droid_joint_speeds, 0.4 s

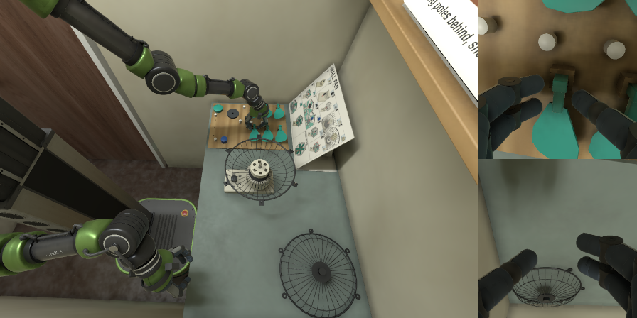R joints -10 -27 125 -41 -79 -83, 374 -239 207, 34 6 -94, -21 98 -1, 34, tips 0 -26 146, 12 25 146, -12 25 147. L joints 23 25 43 20 -39 144, 583 415 42, -12 1 -99, 99 -1 -12, 24, tips 0 21 146, 12 -20 147, -12 -20 146. Torso joints 817. Base. Camera 521 -272 877, -1 51 -86, 100 3 0

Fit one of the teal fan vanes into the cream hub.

[0.00, 0.00, 0.00, 0.00, 0.00, 0.00, 0.73, 0.000, 0.000, 0.000, 0.000, 0.000, 0.000, 0.000, 0.000, 0.000, 0.00, 0.00, 0.00, 0.00, 0.00, 0.00, 0.93, 0.000, -0.022, 0.000, 0.000, 0.020, -0.002, 0.000, 0.019, -0.002, 0.000, 0.000, 0.000, 0.000]
